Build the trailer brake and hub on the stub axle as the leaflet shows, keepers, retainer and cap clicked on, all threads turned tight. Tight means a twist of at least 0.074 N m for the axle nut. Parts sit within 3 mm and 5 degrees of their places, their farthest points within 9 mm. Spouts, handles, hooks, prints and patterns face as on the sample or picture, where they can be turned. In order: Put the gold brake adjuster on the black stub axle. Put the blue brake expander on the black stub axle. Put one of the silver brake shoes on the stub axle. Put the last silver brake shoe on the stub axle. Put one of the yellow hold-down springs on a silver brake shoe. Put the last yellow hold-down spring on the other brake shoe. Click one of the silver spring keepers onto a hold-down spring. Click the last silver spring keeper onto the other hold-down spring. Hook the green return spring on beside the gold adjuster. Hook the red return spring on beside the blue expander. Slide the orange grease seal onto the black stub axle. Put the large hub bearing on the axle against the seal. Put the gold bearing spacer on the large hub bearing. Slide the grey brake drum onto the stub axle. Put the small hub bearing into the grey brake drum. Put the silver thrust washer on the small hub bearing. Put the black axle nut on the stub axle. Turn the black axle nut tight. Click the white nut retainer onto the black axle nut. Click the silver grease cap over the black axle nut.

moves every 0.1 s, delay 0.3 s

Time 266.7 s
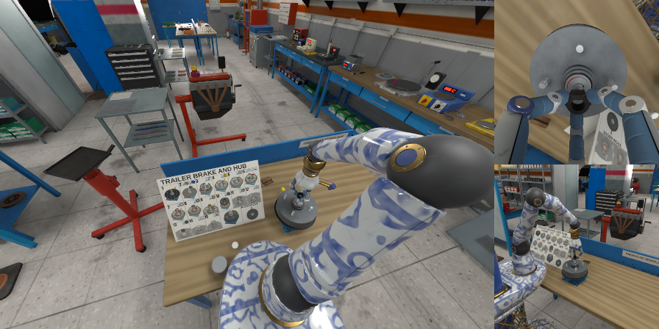C546 R561649350501600499413501450023t500481646i518511646m484510646e564538286 E485546

R499503499
R500504500
R500505500
R500505500
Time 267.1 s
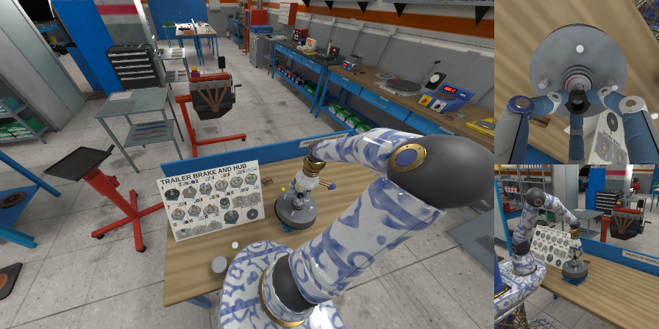C546 R561649350501600499413501450023t500481646i518511646m483509646e564538286 E485546

R500505500
R500505500
R500505500
R500504500
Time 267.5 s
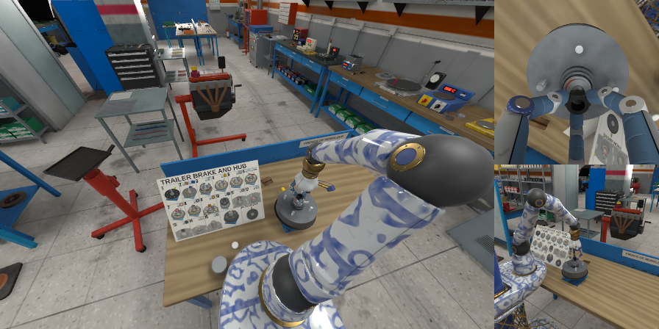C546 R561651350501600499413501450023t500481646i518511646m483509646e564539287 E485546

R500504500
R500505500
R500505500
R500505500
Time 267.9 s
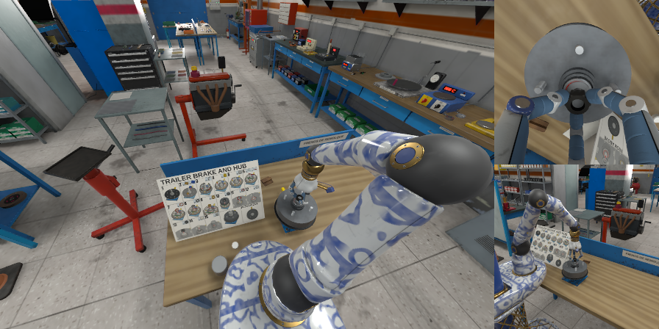C546 R561653350501600499413501450023t500481646i518511646m483509646e566539288 E485546

R500500500
hold
hold
hold
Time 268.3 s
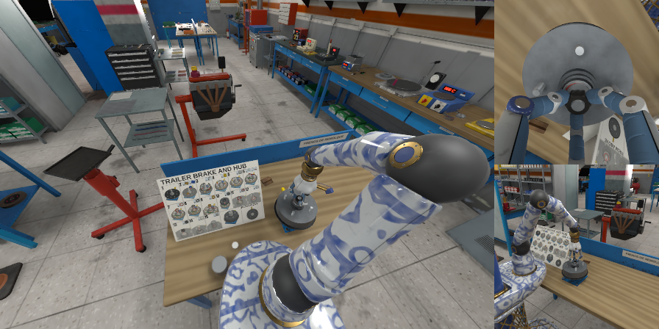C546 R561655350501600500413501450023t500482646i518511645m484509646e566540290 E485546

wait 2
R500500500499521500500
R500500500499542500500t500511496i485491493
R500500500500552500500
R500500500501553499500t500510496i486492493m514492493
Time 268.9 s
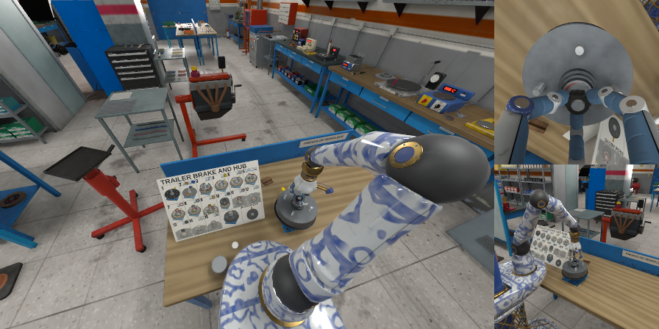C546 R561655350501600499412501452023t500482646i518511645m484509646e566540289 E485546

R500500500500553499500m513492493
R500500500500553500500
R500501500500554500500m513492494
R500501500500554500500e492499504
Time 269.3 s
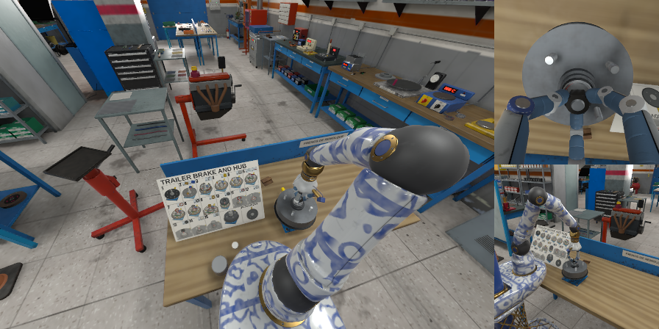C546 R561655350501600499403501524023t500481646i519510646m484509646e560538291 E485546

R499500501500553500500
R499501501500553500500i487493494m513493494
R500501501500553499500
R500501501500553499500
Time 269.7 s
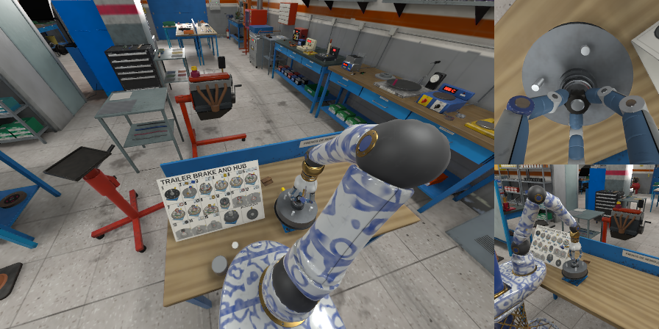C546 R561655350501600499448501585023t500481646i519510646m484509646e554536293 E485546

R500501501501553499500
R500501501501553500500
R500501501501553500500e496500502
R500501502500554499500
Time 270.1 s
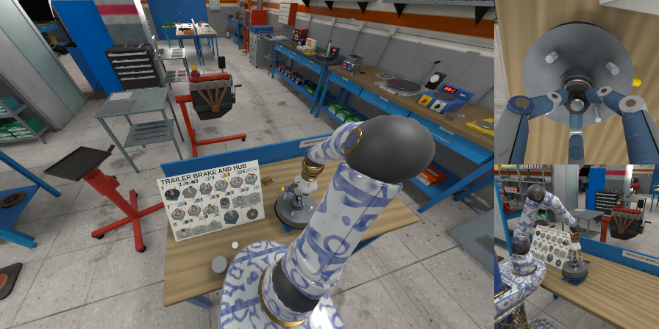C546 R561655350501600498521501598023t500480646i518510646m483509646e550536294 E485546

R500501502500554499500
R500501502501553499500
R501501502501553499500
R501501502501553499500
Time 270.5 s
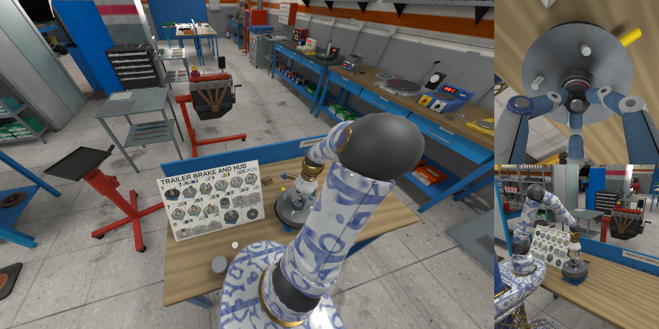C546 R561655350501600498584500555023t500480646i518510645m483508646e548535295 E485546

R501501502501553499500
R501501501501553499500e497500502
R502501501500553499500
R502501501500553499500
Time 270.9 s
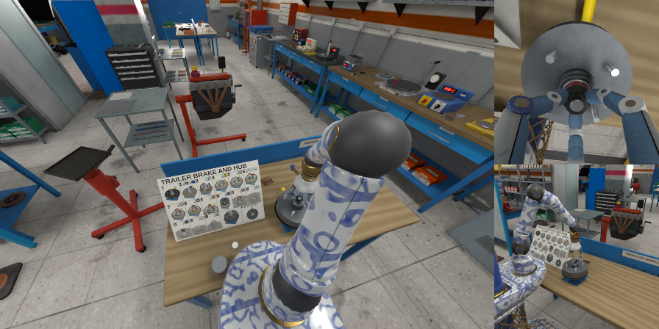C546 R561655350501600499598499482023t500480646i517510645m482508647e544535296 E485546

R502501501501553499500
R502501501501550499500
R502501501500532499500i490492495m515494493
R502501501500513499500
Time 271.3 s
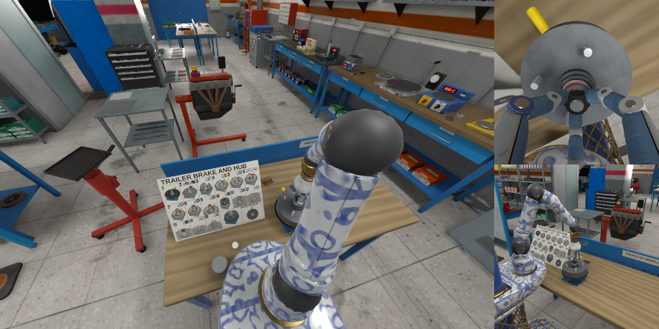C546 R561655350501600499558499419023t500481646i517511646m482508647e542535297 E485546

hold
hold
R501500500500500500500
hold
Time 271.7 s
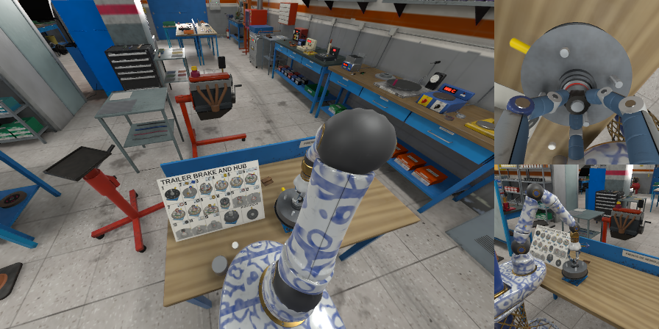C546 R561655350501600499522499403023t500481646i518511646m483509647e541535298 E485546

R501500500
hold
R500500500500500500500
hold
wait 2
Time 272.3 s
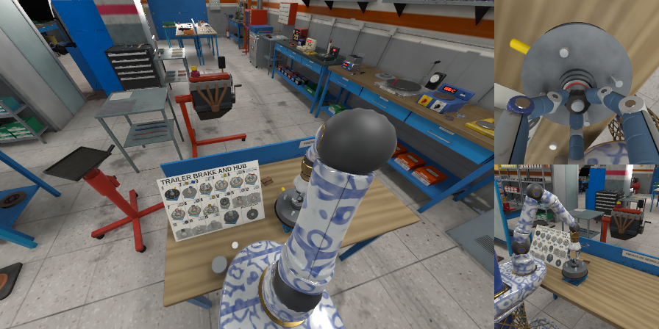C546 R561655350501600499522499402023t500481646i518511646m483509647e540535297 E485546

R501500500m513493493
R502501500t500505498i494496497m507497497
Rt500499500i500500501m500500501
R501500500500498500500i501501500m499501500
R500500500500494501500t500498500i502501500m499501500
R500500500500476501500t500498499i502501499m499501499
R500500499500457500500t500497500i503501500m498502500
